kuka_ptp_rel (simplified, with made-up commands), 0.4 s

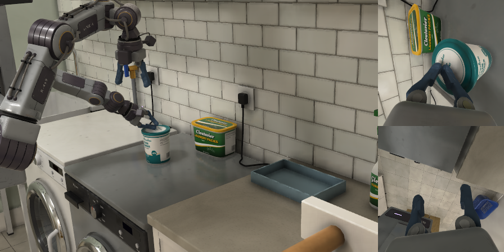R joints 152 -7 33 60 71 -84 105, 414 -94 404, 3 10 -99, 59 -81 -7, 72. L joints 108 27 33 65 4 -3 41, 646 244 145, 76 -22 -61, -59 17 -79, 0. Torso joints 515. Base. Camera -148 -1273 678, 50 81 -30, 84 -54 -6

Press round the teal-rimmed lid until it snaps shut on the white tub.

R: PTP_REL {A1 -0.12, A2 -0.10, A3 -0.10, A4 -0.21, A5 -0.13, A6 -0.05, A7 0.06}
L: PTP_REL {A1 -3.89, A2 -4.78, A3 1.37, A4 -10.77, A5 0.64, A6 -5.29, A7 1.38}
